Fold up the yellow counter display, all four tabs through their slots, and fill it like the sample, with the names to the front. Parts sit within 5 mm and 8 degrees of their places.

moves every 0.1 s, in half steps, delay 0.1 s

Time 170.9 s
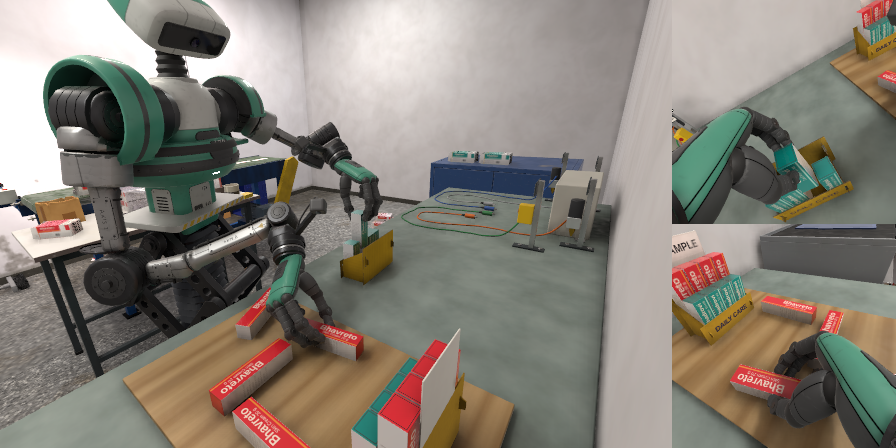C520 R490584361556577469451500413024t516527624i524566625m507566624r490541559l478539554e394568390 L512557428501597476421515559024t515473624i524433625m506434625r490457556l478459551e482533537

R502508501500500500500t499510498l500501498 L501504498
Ri499497500r500501498 L500524497
Rr500501498l500501498 L500546497499500502500e491510506
L500554497500500503500e490510503
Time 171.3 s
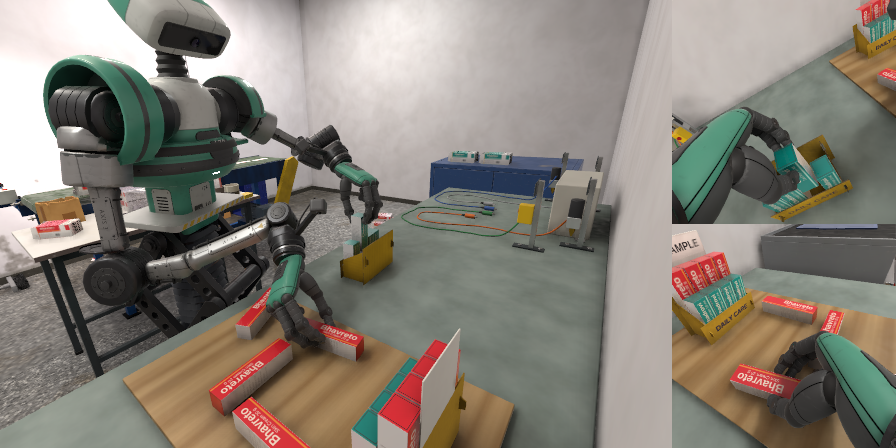C520 R490584361556577469452500412024t517527624i523566625m506566624r490542557l477541552e394568390 L512561428501597476421515559024t515473624i524433625m506434625r490457556l478459551e481534537

Rt498510497r500501499 L504548498502500504500
Rl501501499 L502540497504500505500
L503534500
Rr500500499 L500524500502500504500t501490498m500506498
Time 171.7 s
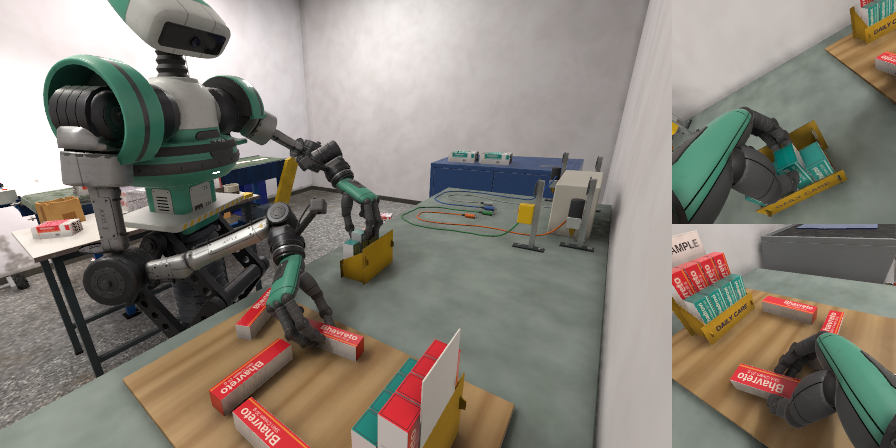C520 R490584361556577469452500412024t516527624i523566625m506566624r490543556l477542551e394568390 L512570428498597478420512559024t515473624i524433625m506434625r490457556l478459551e480536537

Rt497510498 L500516500
L500512500500500500500
L500510500t501492498i500503499m499504498
Lt500497500i500501500m500501500
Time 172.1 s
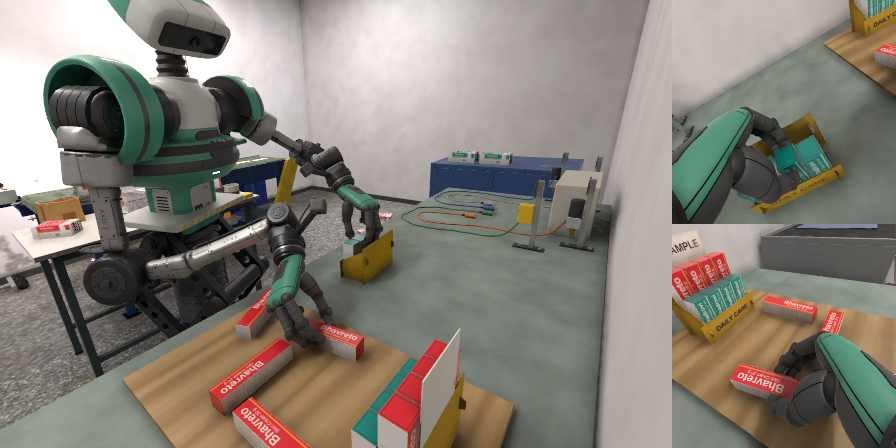C520 R490584361556577469452500413024t516527624i523566625m506566624r489543556l478542551e394568390 L512573428497598478420511559024t515473624i524434625m506434625r490457556l478459551e479537537

L500500500t500501500i500499500m500499500
Rm501498499 Lt500501500i500498500m500498500
R500506500t497510497 L501498498t500502500i500498500m500498500
R502492501t496510497 L501496498t500502500i500497500m500497500
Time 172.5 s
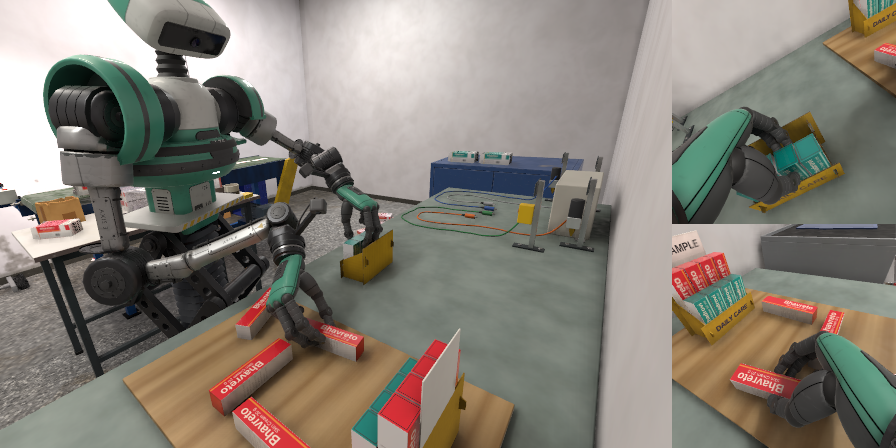C520 R490584361556577469452500412024t516527624i523566625m507566624r489543556l478542551e394568390 L512573428497598478420511559028t515475624i524432625m506432625r490457556l478459551e479537537

R502474504 L501490498t500502500
R502448514495500496500t497507498i500497499m500499500 L501476498m500497500
R501432528492498494500t500504499i500498499 L502460501t500502500i500499500m500497500
R503422550481494486500t502504499e510500497 L504438498498500509500t500507500i500493500m500492500r500501502l501502502
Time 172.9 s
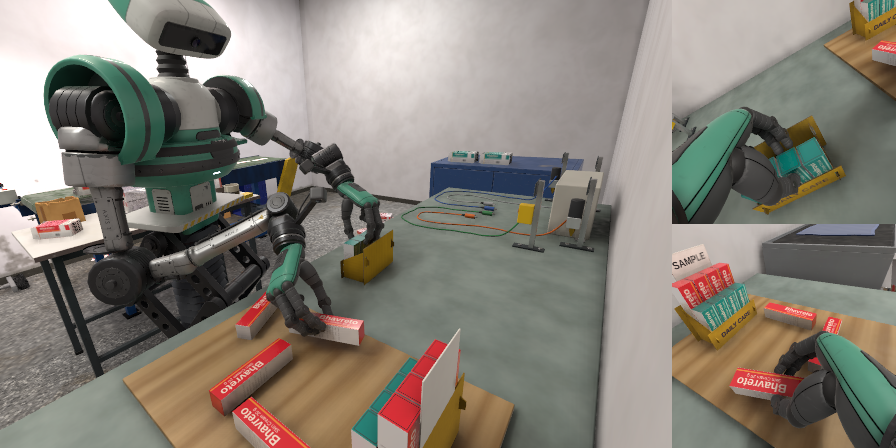C520 R491575363558575467452499412024t512529623i523566625m507569625r490543556l478542551e397568391 L512568428497598478420511559032t515477624i524429625m506429625r490457556l478459551e480536537

R507422570468490476500m499496499e505498494 L511420496498500519500t500508500i500493500r500502506l500502505
R509432587458488469500t502506499e499498494 L521402486498500533500r500501505
R511444596454486465500t502508498i500497499m499496498e502500497 L530390480498502546500r500501503
R513456602450486463500i500496499e510500497 L535384474496502559500r500502503l501500502
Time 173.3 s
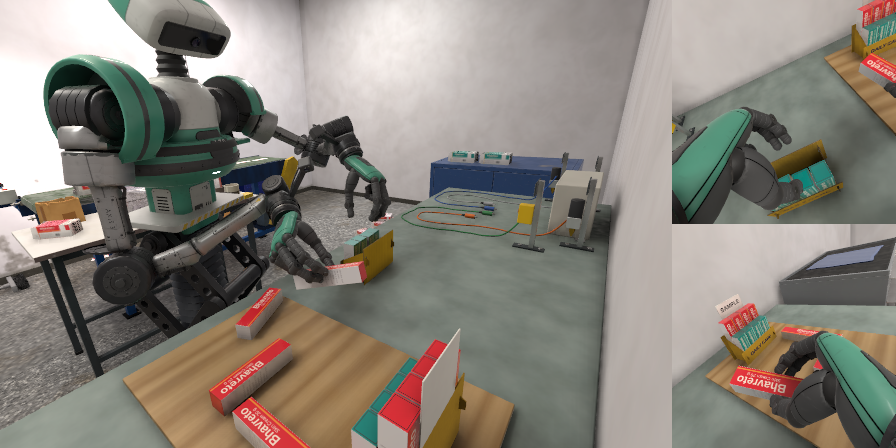C520 R493560379573552456457484411024t514528624i524567625m506568625r490543556l478542551e398568390 L515550425477594477420495559047t515484624i524423625m506422625r490459561l478461555e487528531

R513462605450484460500t501509498i500495499m500495498 L536390469495502566500r500502503
R514466608448482459500t501509498m500495499 L528406469494502565500i500499500r500501503l501500502
R515472606447482460500 L516432472494502558500l500500502
R513474595454484465500 L503466480496500542500r500499502
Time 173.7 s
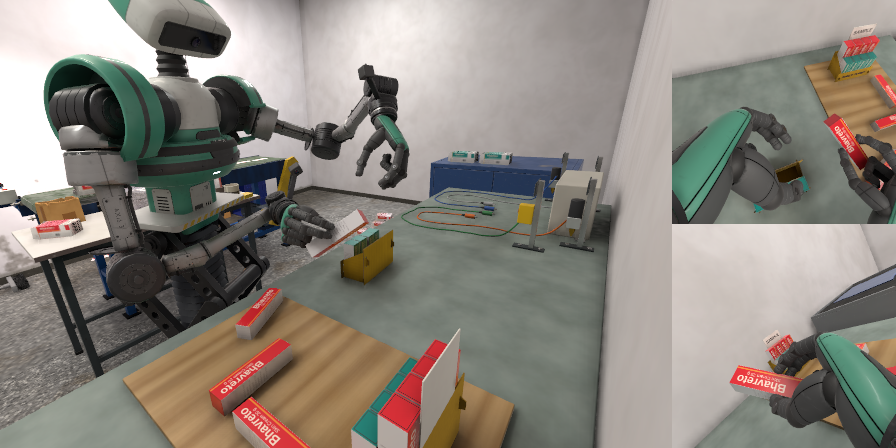C520 R497551401587513453460463416023t514528624i524566625m506567625r490543556l478542551e403568391 L520530419438574474430463561048t515485624i524422625m506422625r490461564l479461558e495521515

R513478580462488471500 L492492487497500528500l500500502
R510480560473490480500 L490504493499500514500
R506482542482494487500
R503490522492496494500t502506499i499497500m500497499
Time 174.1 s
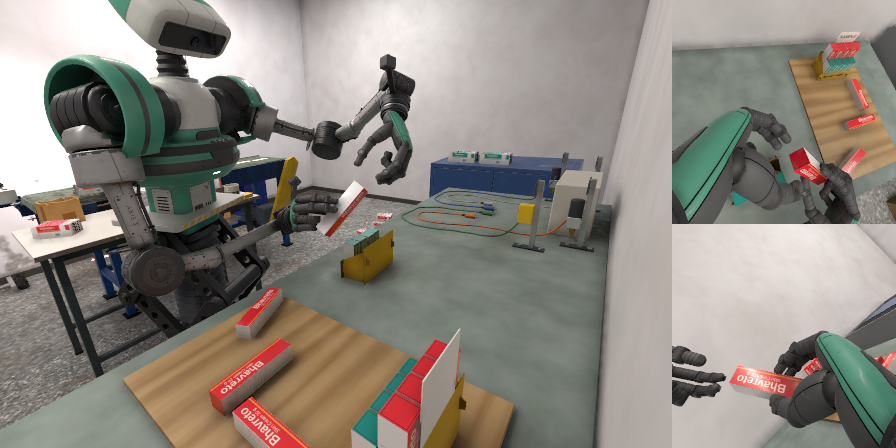C520 R499546414590490458459453422023t514528624i524566625m506567625r490543556l478542551e409567394 L518529417429565474436455562048t515485624i524422625m506422625r490460566l479461560e495521511

hold
hold
Rl501500501
L499502502
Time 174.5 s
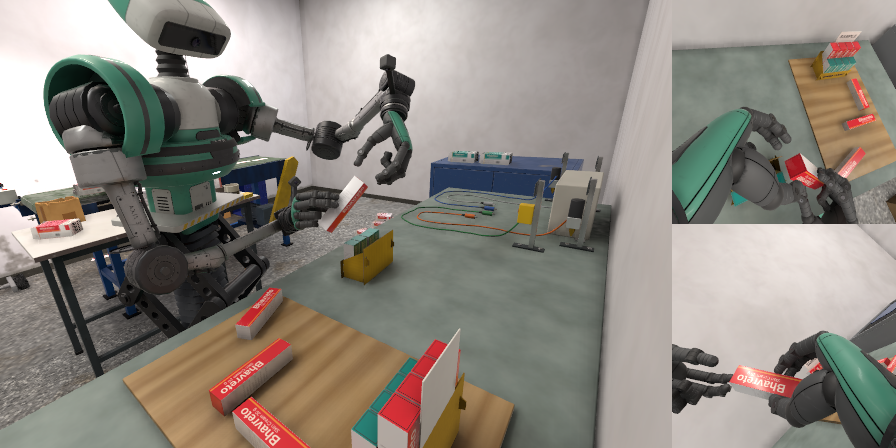C520 R499546415591489459459452422024t515528624i523567626m506567625r490543556l478542551e409567394 L518529417429565473436455562048t515485624i524422625m506422625r490460566l479461560e495521511

L492514501492496501500
L483526500486492502500
L477534498489494502500
L478530496t500497500i500503500m500502500
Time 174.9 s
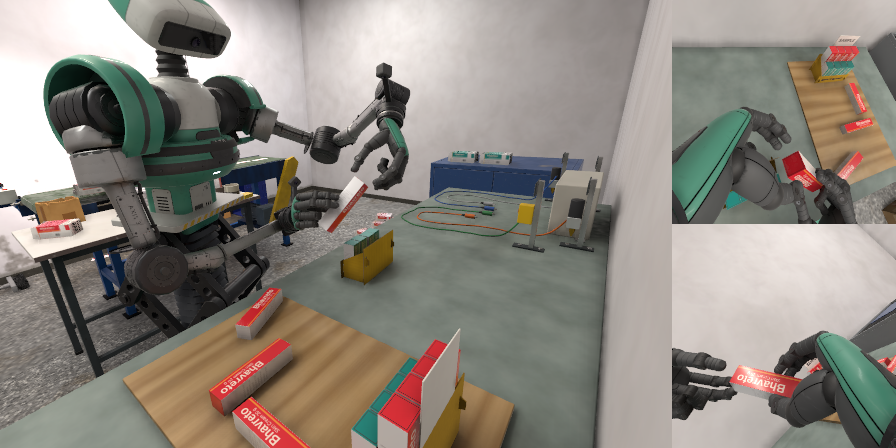C520 R499546415591489459459452422024t515528624i523567626m506567625r490543556l478542551e409567394 L515533417429563467434458562048t515485624i524422625m506422625r490460566l479461560e492526515

L480524493t500492500i500508500m500508500
L486516492t500488500i500512500m500511500
L491508496t500492500i500508500m500508500
Li499501500m500501500l500500499
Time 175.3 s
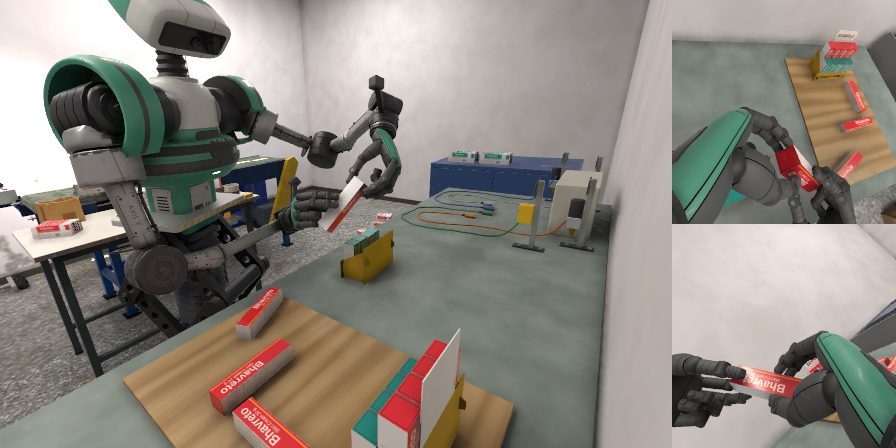C520 R499546415591489459459452422024t515528624i523567626m506567625r490543556l478542551e409567394 L512537416429562467434458562028t515475624i524432625m506432625r490460566l479461560e491529516

Lt501493498i499502499m500502499r500500497l500500497
Lt501489498i499505499m500505499l501500497
Lt501490498r500500497l501499497
Lr500500497l501499498
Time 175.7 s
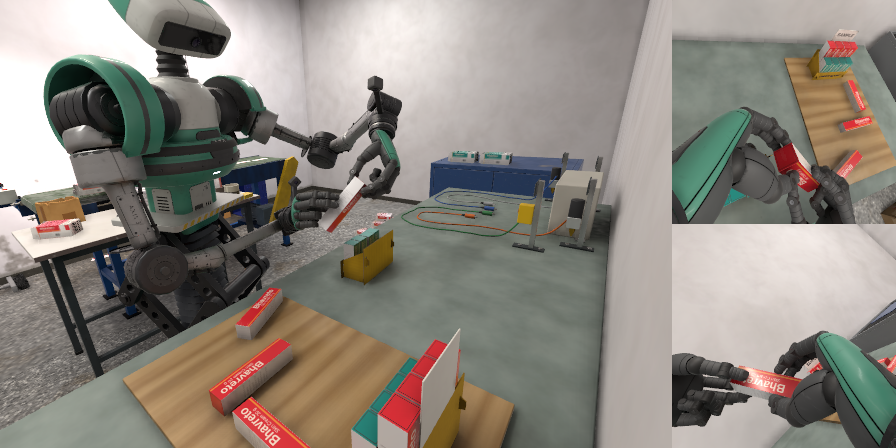C520 R499546415591489459459452422024t515528624i523567626m506567625r490543556l478542551e409567394 L512537416429562467434458562024t515472624i523433625m507433625r490460562l479460556e491529516

Lt501490498i500506499m500505499l501499498
Rt501505499i500497499m500498499 Lr500500497l500500498
Rt500502500i500499500m500499500 Lr500500497l500500498
R497498500t500499500i500501500m500501500 Lt501489497l500500498
R496498502t500499500i500502500m500501500 Li499505499r500499497l500499498
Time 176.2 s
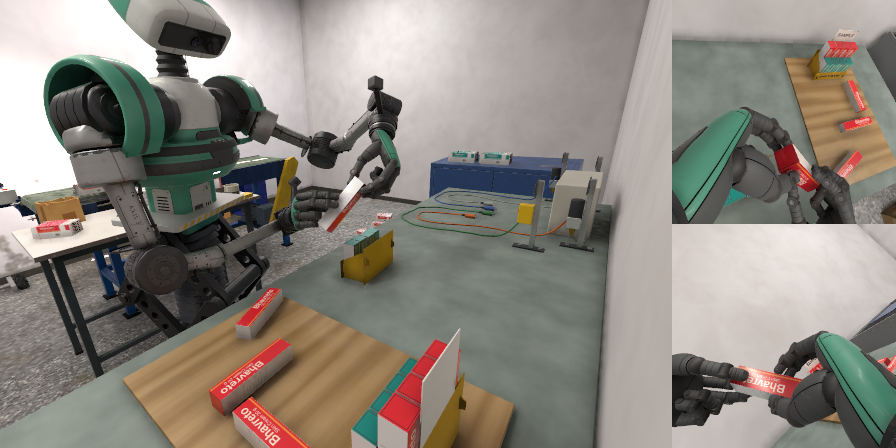C520 R499546415591489459459452422026t515527624i524567626m506568625r490543556l478542551e409567394 L512537416429562467434458562023t515472624i524434625m507434625r490460559l479460553e491529516

R493500502t500498500i500502500m500502500
R489502504t500498500i500503500m500503500
R481502508t500495500i500507500m500506500r500499501l500499501 Lm499505498r500499499l500499499
R466504515t500491500i500509500m500509500r500499502l500500503
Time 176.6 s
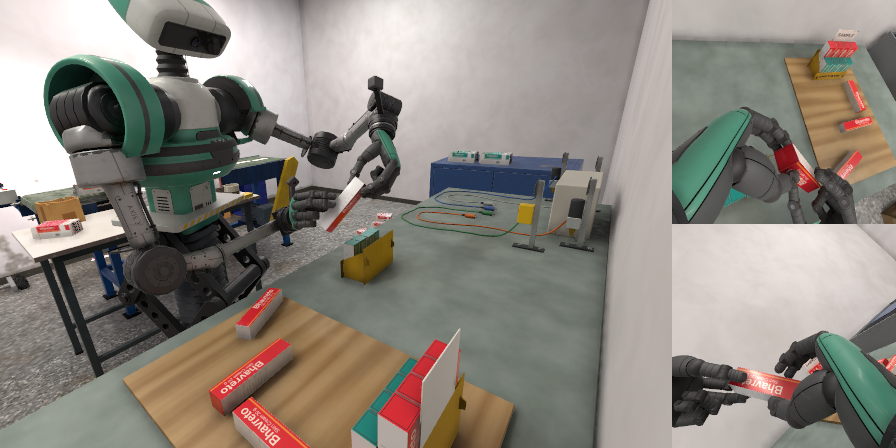C520 R497546416591489459459452422032t515524624i524571626m506572625r490543556l478542551e408568394 L512537416429562467434458562023t515472624i524433625m507434625r490459557l478459552e491529516

R454502515m500507500r500498506l500499504 L502498501
R447480498501504506500r500499504 L511486506500500497500r499499499
R446462475502508517500t500497500r500499507l501498505 L520472513501500488500
R454464451508516543500r500499505l501498503e456502482 L530456527507500470500
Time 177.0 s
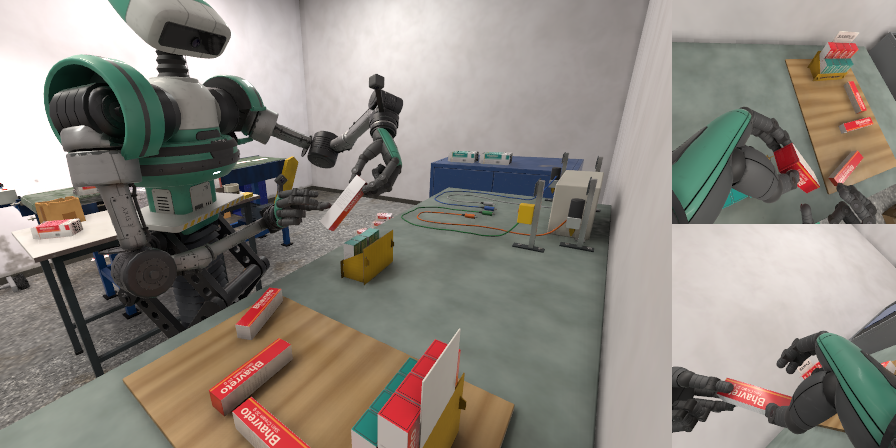C520 R487542416590494457460451423047t514516624i524578626m506578625r490541562l478540556e401568392 L515534417431565467432460562023t515472624i524433625m506434625r490458556l478458551e492527516

R466480435510524567500r500499503l501499503 L533450542512500451500
R478494426513526582500r500500502 L535456556516500432500
R483504422515522586500r500500501 L534476565519500422500e498462566
R491512418517514588500l500500501 L527508558517500430500
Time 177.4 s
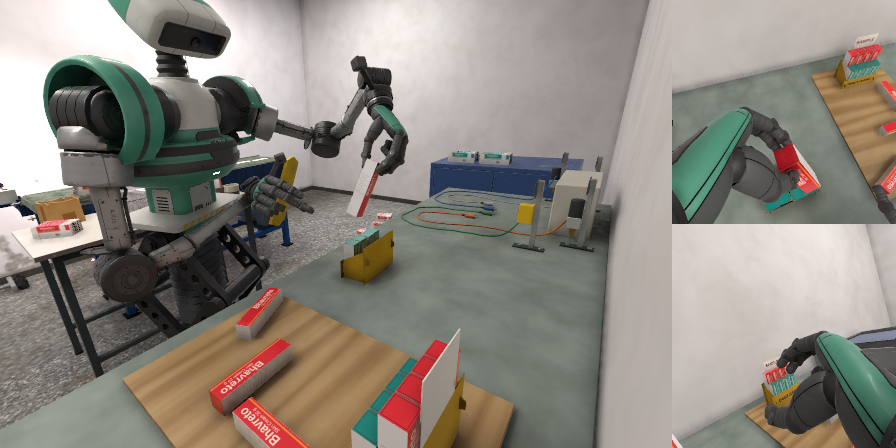C520 R481542401572543446477441423048t514515624i524578626m506578625r490540566l479539559e393569394 L523527428466591475420487559023t515472624i524433625m506434625r490458556l478458551e493519526

R501518416519506587500e505500526 L516538545514502445500
R516524412522496587500e528500523 L508552523508502469500
R530532407523486585500e548500516 L504546511
R534540395524474581500e550500497 L502530501
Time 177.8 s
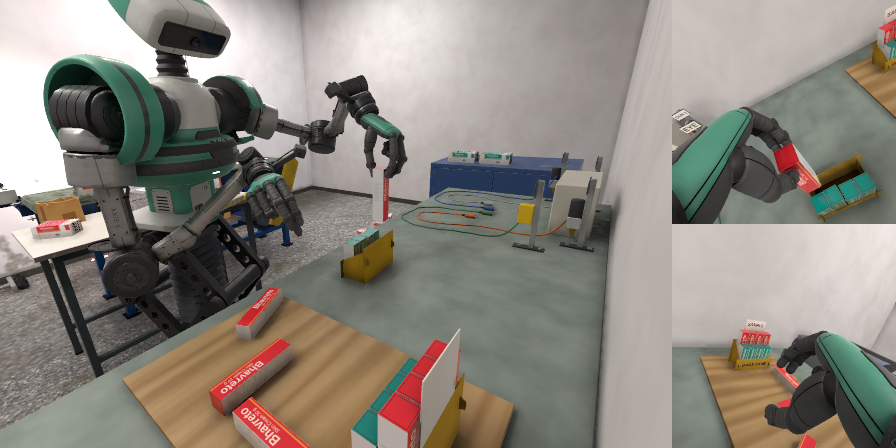C520 R481549383532584456513450414048t514515624i524578626m506579625r490540566l478539560e397569399 L526536434491598481420504560023t515472624i524433625m506434625r490458556l478458551e489521535

R528546383525462576500e544496475
R506552379523450570500e516494455
R482556384522444561500e488492429
R464552408517444548500e461492428
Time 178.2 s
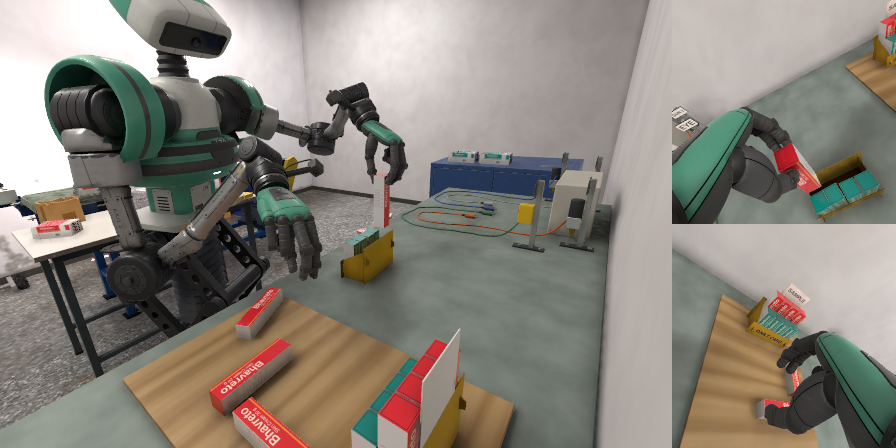C520 R481560360496597477558483421048t514515624i524578626m506579625r490540566l478539560e401568390 L526537434491598481420504560023t515472624i524433625m506434625r490458556l478458551e489521535

R456548435511450536500
R462546464506468522500
R473538482503486510500
R488524493500496503500
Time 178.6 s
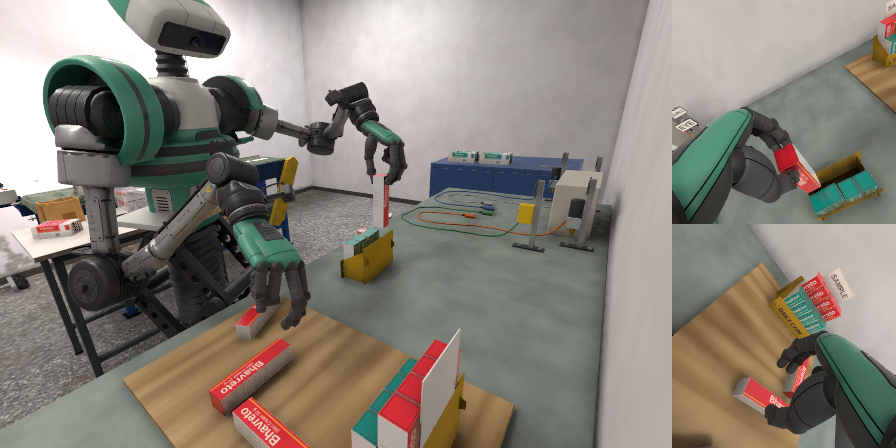C520 R473569351484597480578500437048t514515624i524578626m506579625r490540566l478539560e391567384 L526537434491598481420504560023t515472624i524433625m506434625r490458556l478458551e489521535

hold
hold
R500500500
R500502500 L499500502498500499500
R497514498 L491502508492500491500
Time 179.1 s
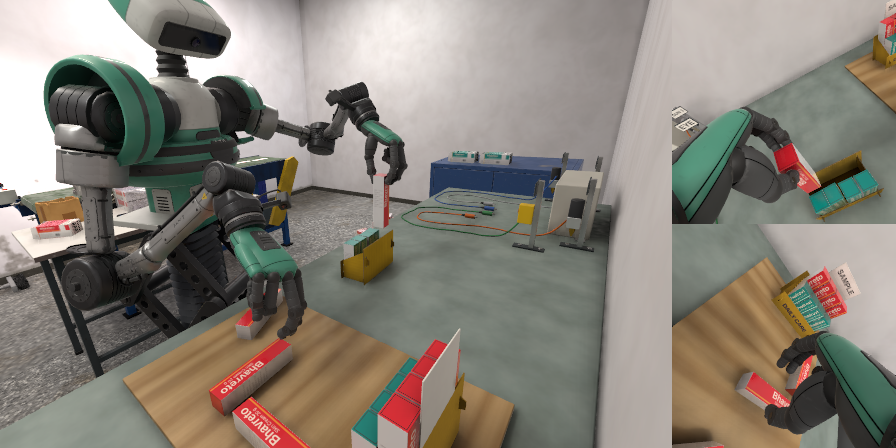C520 R473571351484597480578500437048t514515624i524578626m506579625r490540566l478539560e390567384 L526537434491598481420504560023t515472624i524433625m506434625r490458556l478458551e489521535

R495528494 L484506515486500482500
R493540492 L477508520482502477500t500490497i499506498r500499500
R493546490 L476506519481502476500
R493544490 L477508518481502478500
